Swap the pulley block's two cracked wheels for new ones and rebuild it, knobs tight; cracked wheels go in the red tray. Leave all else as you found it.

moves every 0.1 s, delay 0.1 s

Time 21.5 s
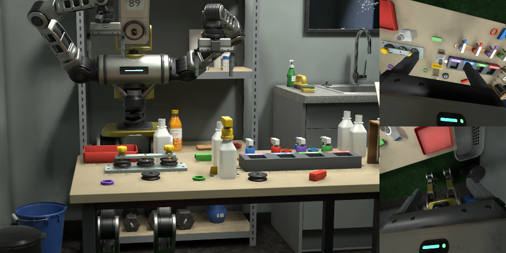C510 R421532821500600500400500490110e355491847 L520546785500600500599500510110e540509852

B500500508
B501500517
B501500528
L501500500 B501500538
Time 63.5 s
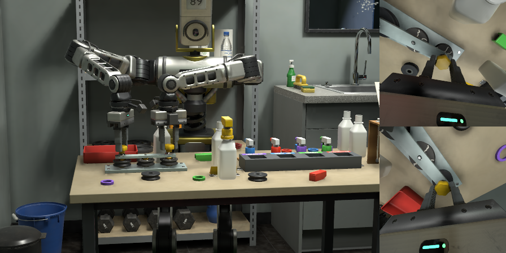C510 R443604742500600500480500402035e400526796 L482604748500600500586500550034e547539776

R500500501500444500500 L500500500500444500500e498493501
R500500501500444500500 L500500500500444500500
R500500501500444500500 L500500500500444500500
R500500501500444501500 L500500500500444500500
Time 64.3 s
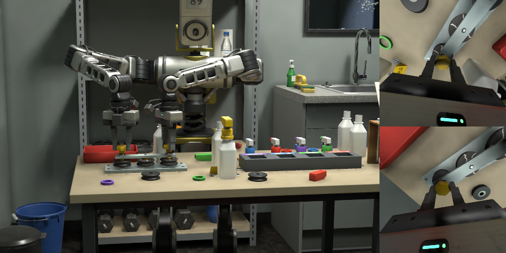C510 R443604742500600500599500490035e398531796 L481604748500600500441500581034e546534776

R499500502500444501500 L500500501500444500500
R499500502500444501500 L500500501500444500500
R499500502500444501500 L500501501500444500500
R499501501500444501500e500501500 L500501501500445500500
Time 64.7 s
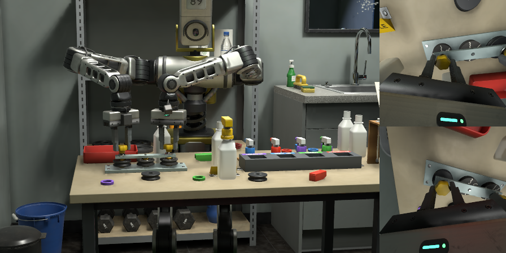C510 R443604742501600500574500567035e398533796 L482604748500600500401500511034e545531777

R499501501500444501500 L500501501501445500500
R498501501500444501500 L500501501501444500500e494490504
R498501501500444501500 L500501501500444500500
R498501501500444501500 L500501501500444500500
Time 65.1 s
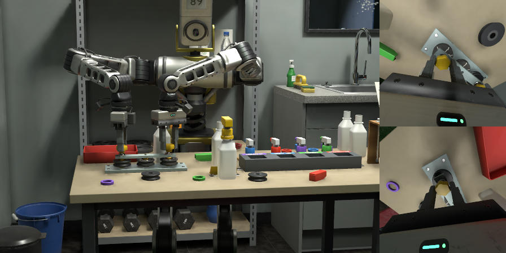C510 R443604742500600500500500600035e397534796 L482604748500600500425500434034e543527779

R498501501500444500500 L499501501500444500500
R499501501500448500514 L499501501500448500513
R499501500500467500500e500499500 L499501500501467500500
hold
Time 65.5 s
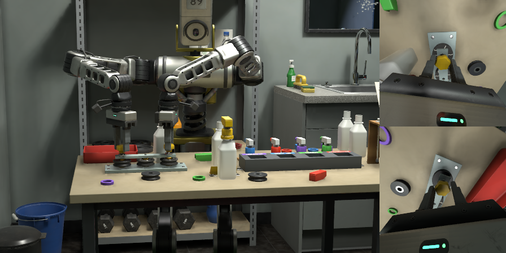C510 R443604743500600500427500569049e397536796 L482604748500600500496500400034e541523780

L499501500500498500500
hold
L500500500
hold
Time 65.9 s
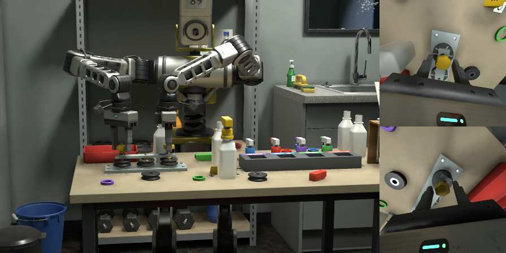C510 R443604742500600500421500561049e397535796 L481604748500600500508500400047e540523781

hold
hold
R500500500500522500500 L500500500500523500500
R500500500500545500500 L500500500500546500500
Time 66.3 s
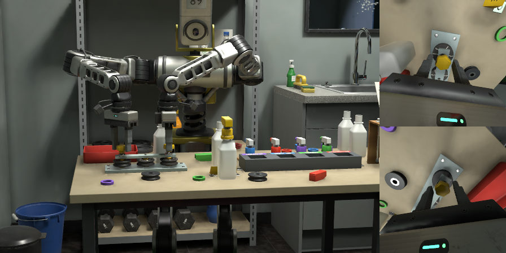C510 R443604742500600500423500564049e397535796 L481604748500600500503500400047e540523781

R500500500500554500500 L500500500500554500500
R500500500500554500500 L500500500500554500500
R500500501500554500500e501493501 L500500500500554500500
R500500500500555500500 L500500500500554500500
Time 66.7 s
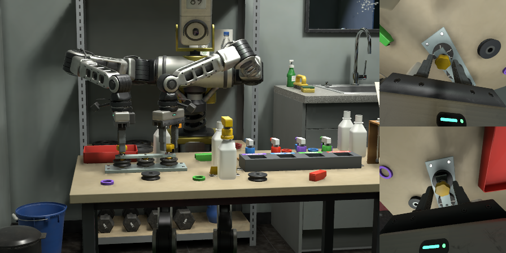C510 R443604742500600500491500600049e397535796 L481604748500600500431500428047e542526779

R500500500500555500500 L500500500500555500500
R500500500500554500500 L500500500500555500500
R500500500500554500500 L500500500500554500500
R500500500500555500500 L500500500500554500500
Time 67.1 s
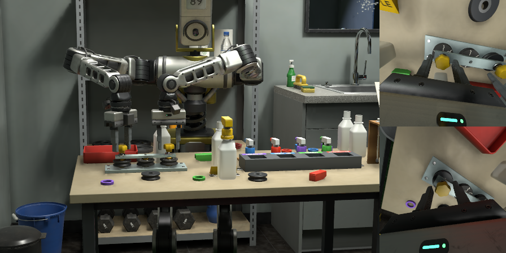C510 R443604742500600500566500575049e398533797 L481604748500600500400500501047e544530778

R500500500500555500500e502494500 L500501500500555500500
R500500500500554500500 L500501500500555500500
R500500500500554500500 L500500500501554500500
R500500500500555500500 L500499500500554500500
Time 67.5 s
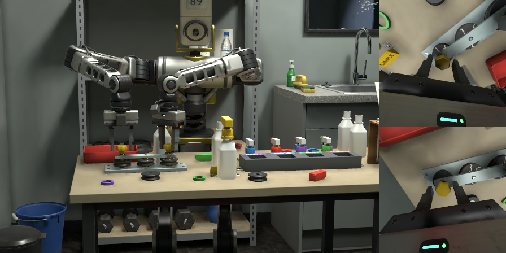C510 R443604742500600500600500503049e398531796 L482604748500600500432500573047e546533777

R500500500500555500500e503493499 L500500500500555501500
R500500500500554500500 L500500500500555500500
R500500500500554500500 L500500500500554500500
R500500500500551500500 L500501500500551500500
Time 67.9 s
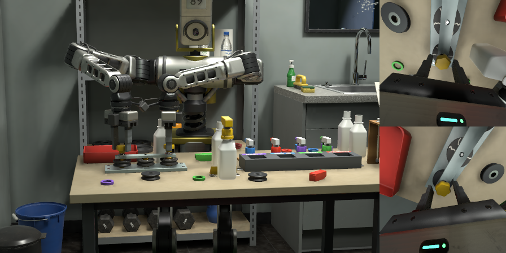C510 R443604742500600500571500429049e399529796 L482604748500600500507500600047e547536776

R500500500500532500500 L500500500500532500500
R500500500500512500500 L500500500500511500500
hold
R500500500500500500460 L500500500500500500460
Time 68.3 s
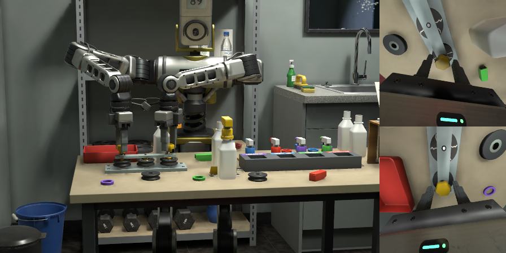C510 R443604742500600500538500407049e399528796 L482604748500600500544500590047e547537776

R500500500500499500460 L500500500500500500460
R500500501501499500465 L500500500500500500460
hold
R500500501500500500500
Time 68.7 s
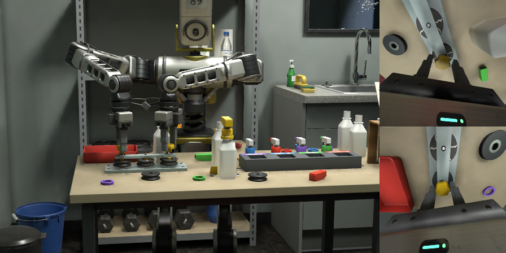C510 R443604742500600500539500408035e399528796 L482604748500600500544500590047e547537776

L500500500500500500461
R500500501500496500500 L500500500500496500500
R500500501500477500500 L500500500500477500500e498495501
R500500501500457500500 L500500500500457500500
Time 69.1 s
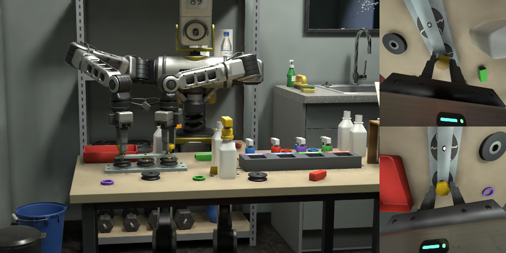C510 R443604742500600500544500410035e399528796 L482604748500600500538500592034e547537776

R500500501500447500500e499502500 L500500500500448500500
R500500501500445500500 L500500500500446500500
R500500501500445500500 L500500500500445500500
R499500501500445500500 L500500500500445500500
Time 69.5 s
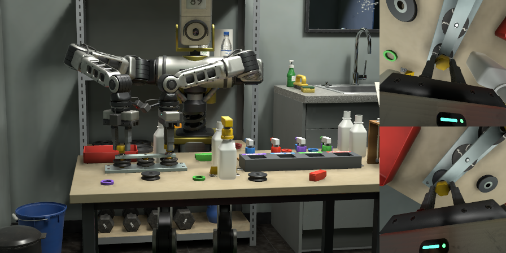C510 R443604742500600500594500466035e399530796 L482604748500600500463500593034e546535776

R499500501500445500500 L500500500500445500500
R499500501500445501500e499501501 L500500500500446500500
R499500501500445501500 L500500500500446500500
R499500501500444500500 L500500500500445500500
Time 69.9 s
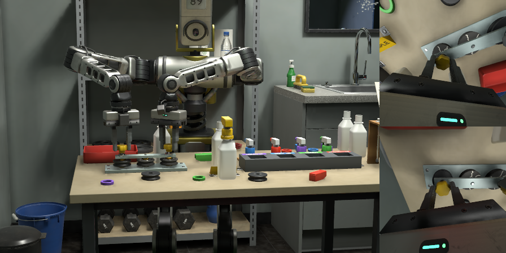C510 R443604742500600500589500545035e398532796 L482604748500600500407500537034e546533777

R499500501500444500500 L500500500500445500500e495490503
R499500501500445501500 L500500500500445500500
R499500501500445501500 L500500500500445500500
R499500501500445500500e499500501 L500500500500446500500
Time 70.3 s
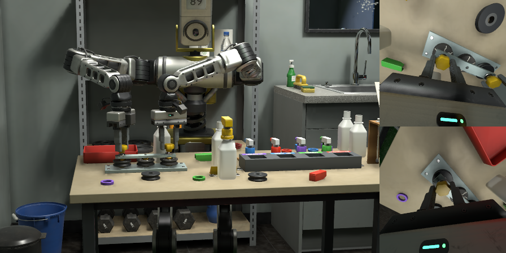C510 R443604742500600500529500596035e398534796 L482604748500600500410500457034e544529778

R499501501500445500500 L500500500500446500500
R499501501500444501500 L500500500500445500500
R499501501500444500500 L500500501500445500500
R499500500500449500500 L499500501500450500500
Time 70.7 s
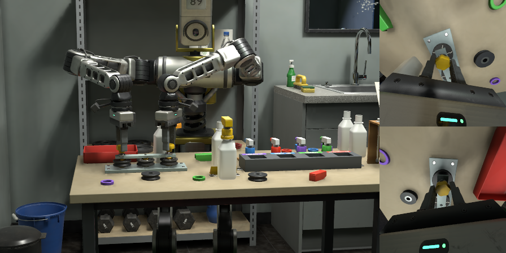C510 R443604742500600500449500586035e397535796 L482604748500600500469500405034e542526779

R499498500500469500500 L500498500500469500500
R499497500500488500500 L500496500501488500500
R499497500
hold
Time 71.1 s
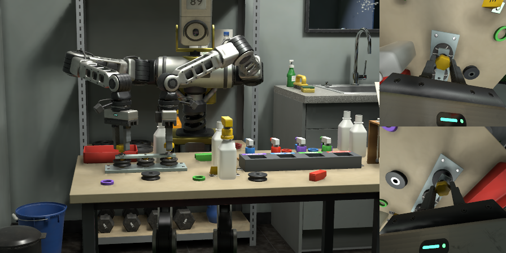C510 R443603742500600500420500560035e397536797 L482603748500600500507500400034e541523780

hold
R500496500 L500497500
R500493500 L500493500
R500488500 L500488500
R499485499 L500485500500501500500
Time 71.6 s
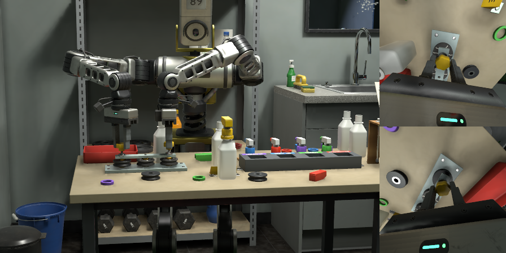C510 R443602742500600500420500560035e397535797 L482601748500600500507500400034e541523781

R500483492e505489498 L501485498500508500500
R501483482e512490491 L502487496500516500500
R501489469 L504490491500519500500
R500498460 L505493487500519500500
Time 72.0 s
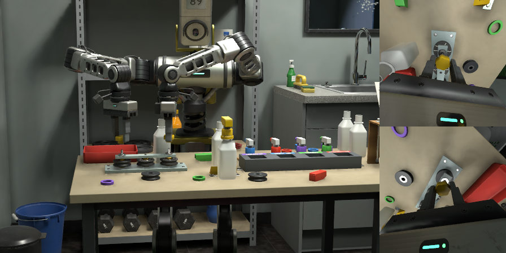C510 R443595739500600500420500560035e399532796 L482595747500600500495500400034e542520781

R500507457 L506496483500519500500
R500514460 L507498480500519500500
R500519471499499501500 L508502479500519500500
R500521483 L508505480499519500500
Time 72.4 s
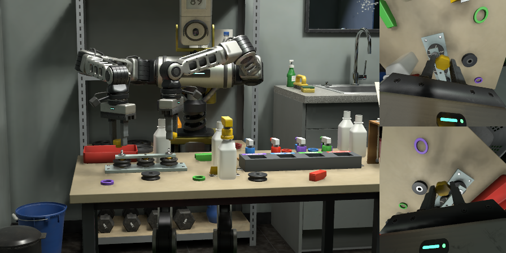C510 R443597722500600501420500560035e411535786 L485593740500600501467501406034e543524780

R500523492 L507508481499519500500
R500525497 L506510483500519500500
R500529500 L505512487500519500500
R500532500 L504512491499519500500
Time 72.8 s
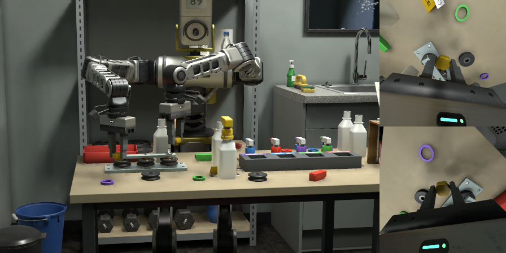C510 R443606717500600500420500560035e416541783 L488596732500600501442500419034e542530778

R500527500 L502511495499520500500
R499519500 L501511497500518500500
R499511500 L500516499500511500500
R500506500 L500522500
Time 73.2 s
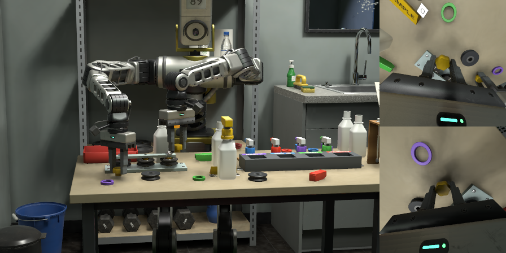C510 R443618717500600500420500560035e417546782 L489601729500600500421500439034e541534777

L500529500
L500532500
L500527500
L500518499
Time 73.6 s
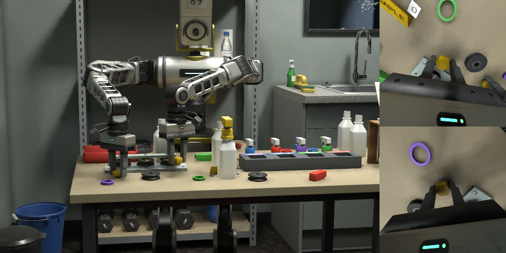C510 R443619717500600500420500560035e417547782 L489613729500600500419500441034e540541777

L500511500
R500501500500500500517 L500506500500500500518
hold
hold
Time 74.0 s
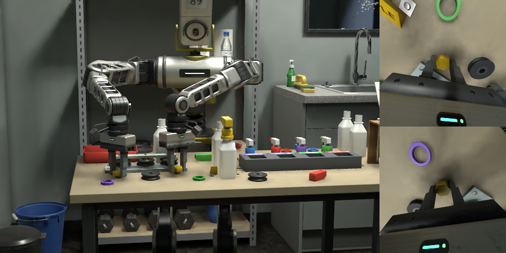C510 R443619717500600500420500560046e417547782 L489619729500600500419500441036e539544777

hold
hold
hold
L500494500
L500486500
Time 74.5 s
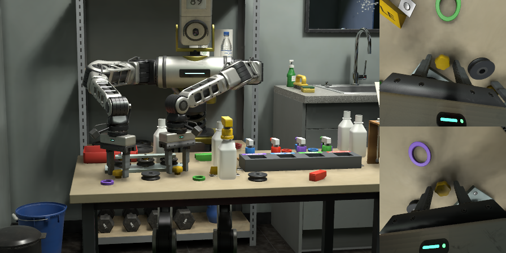C510 R443619717500600500420500560052e417547782 L489619729500600500419500441052e539545777

L500476500
R500499500 L500468500
R500496500 L500462500
R500491500 L500459501
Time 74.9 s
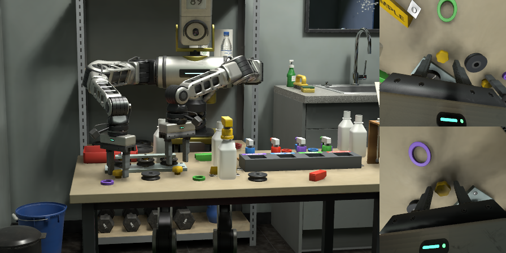C510 R443619717500600500420500560052e417547782 L489609729500600500419500441052e541539777

R500484500 L500458500
R500478501 L500457500
R500474501 L500457500
R501472500 L500458500
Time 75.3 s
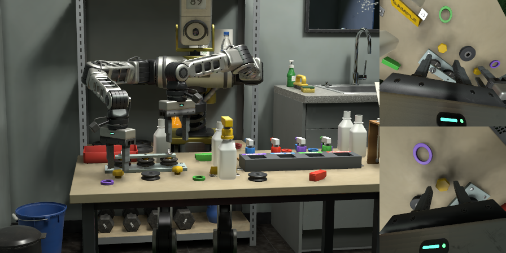C510 R443613717500600500420500560052e416544782 L489591729500600500419500441052e541530778

R501472500 L500460500
R501474501500501500496e500486501 L501464502500500500493
R503478504500508499500e498484503 L509474509500496500500
R506483509500514500500e495487505 L519486518500492500500e533473503
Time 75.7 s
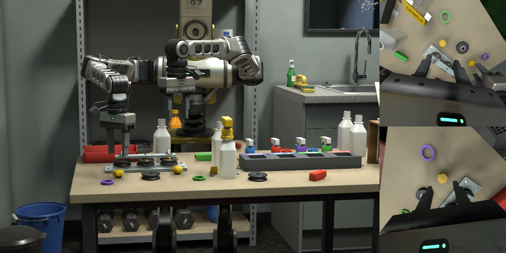C510 R443601717500600500420500560048e415538783 L489574729500600500419500441045e540523781

R511486516500517500500 L530496525500491500500e548473504
R515489522500517500500 L538502529501491500500e554478506
R518492526500517500500 L543506528501491500500
R520496529500517500500 L547509524501490500500
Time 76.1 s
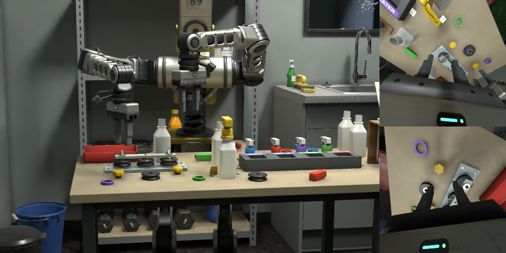C510 R447594724500600500436500577048e412533786 L501570739500600500427500432045e558512783

R521499530501518499500 L550513518500490500500
R521501529501518499500 L550516512500491500500
R520504528501518500500 L550518506501491500500
R518507525500517500500 L550520501501490500500
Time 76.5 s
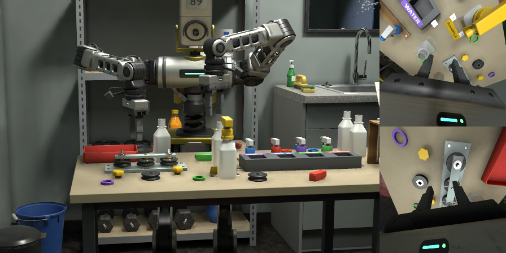C510 R456593736500600500458500591048e408530789 L522576747500600499438499422045e581509788

R513510518500517500500 L548524496500490499500
R508513511500517500500 L543527492500491499500
R504519505501511500500e502502498 L531527492501491500500
R501523502 L520526495500491500500
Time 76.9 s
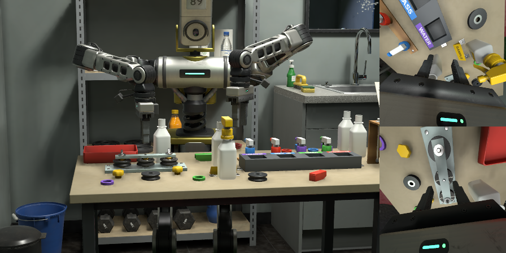C510 R462597745500600499483501599048e407530790 L542586746500600500450500414045e595514793

R500523500500501500500 L509520498500494499500
R500521500 L502512499
R499516500 L500506499
R500510500 L500504500
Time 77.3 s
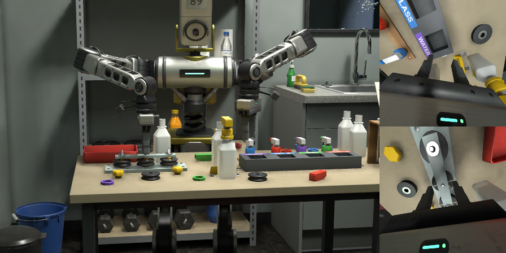C510 R462607745500600500487500599048e408533788 L548594745500600501458501409045e598518792

R500504500
hold
R500500500500500499460
R500500500500500499460
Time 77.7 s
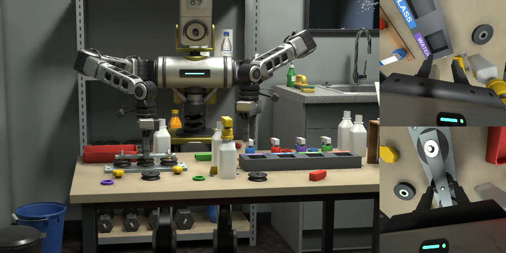C510 R462610745500600500487500599048e408534788 L548595745500600500457501409045e598518792

R500500500500500500460
R500500500500500500490
R500500500500500500490
R500500500500500500490
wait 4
R500497500
R500493500
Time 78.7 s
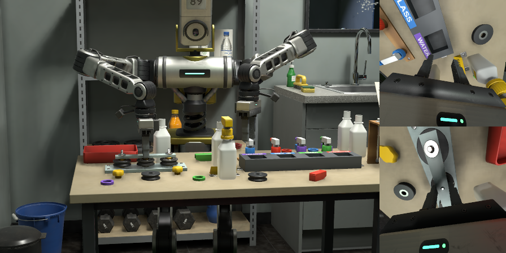C510 R462610745500600500487500599028e408534788 L548595745500600500457501410045e598518792

R500485499
R500479500
R500476500
R501477500
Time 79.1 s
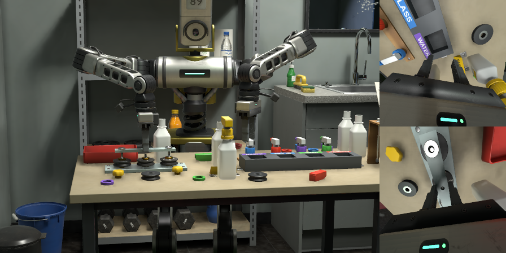C510 R462604745500600500487500599028e408532789 L548595745500600500457501410045e598518792

R501477500
R500478500
R500478500
R500478500
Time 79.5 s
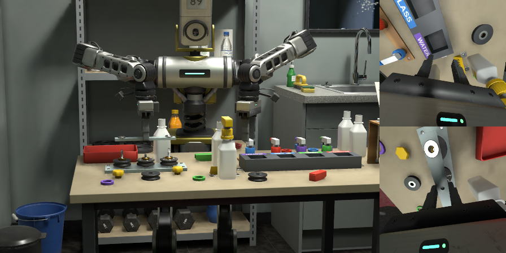C510 R462594745500600500487500599028e407528790 L548595745500600500457501410045e598518792

R500478500
R500478500
R500478500e502488503
R500478500
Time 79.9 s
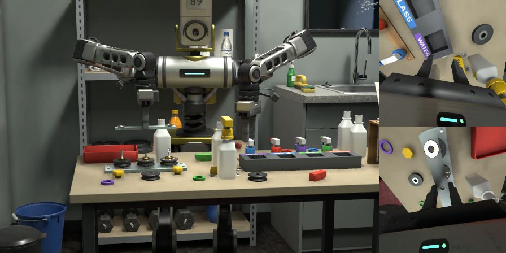C510 R462585745500600500487500599028e407525791 L548595745500600500457501410045e598518792

R500478501
R500478500
R500478500
R501479501
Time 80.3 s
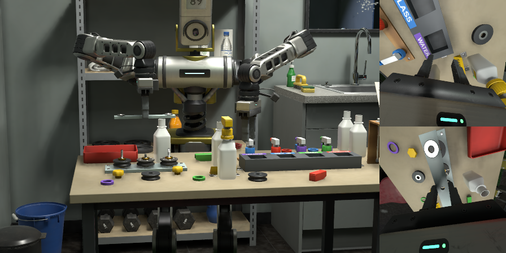C510 R462576745500600500487500599028e408521792 L548595745500600500457501410045e598518792

R504482505
R508486510
R513490516
R517492522
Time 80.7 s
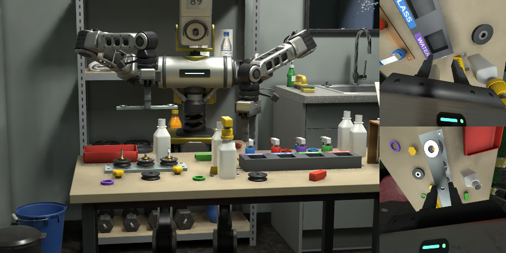C510 R465569748500600500487500599028e409518793 L548595745500600500457501410045e598518792

R519494525
R519495526e505490503
R520497526e506489502
R520498526
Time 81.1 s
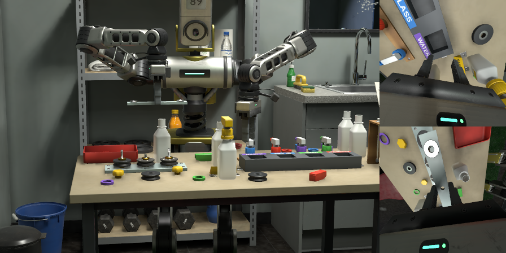C510 R473567759500600500487500599028e410514795 L548595745500600500457501410045e598518792

R520498526
R520499526
R520499526
R520500526
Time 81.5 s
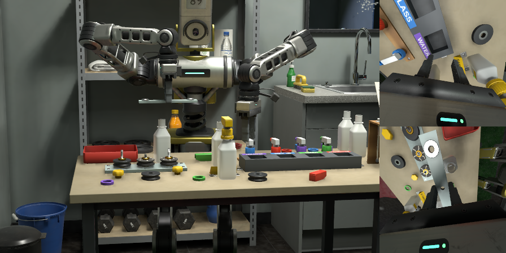C510 R481567770500600500487500599028e413511794 L548595745500600500457501410045e598518792

R520501526
R520501526
R520501526e516490499
R520502526e518489500
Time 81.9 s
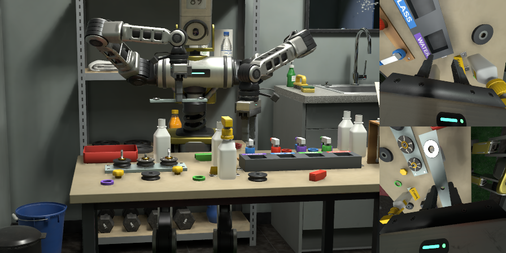C510 R490568782500600500487500599028e418508793 L548595745500600500457501410045e598518792

R520504525
R519505525
R518506525
R518507523
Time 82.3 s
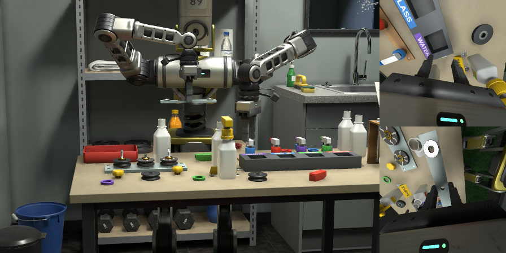C510 R499570793500600500487500599028e426504793 L548595745500600500457501410045e597518792

R514509518
R509511512
R504513506
R501515501
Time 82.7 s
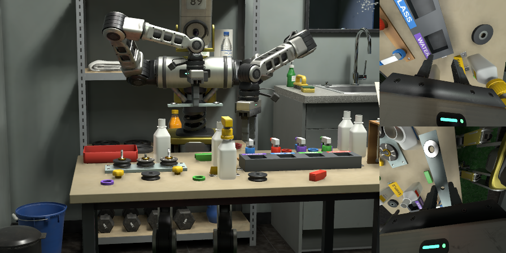C510 R504575800500600500487500599028e434503791 L548595745500600500457501410045e598518792

R500519500
R500522500e507505495
R500524500e508505495
R500524500
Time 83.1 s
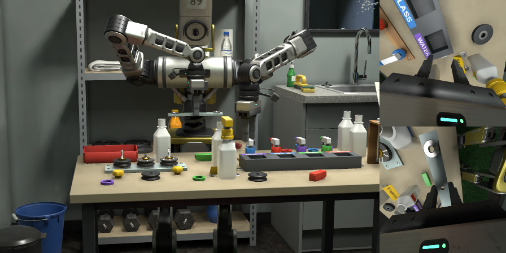C510 R504584800500600500487500599028e436505789 L548595745500600500457500410045e598518792

R500524500
R500522500
R500513500
hold
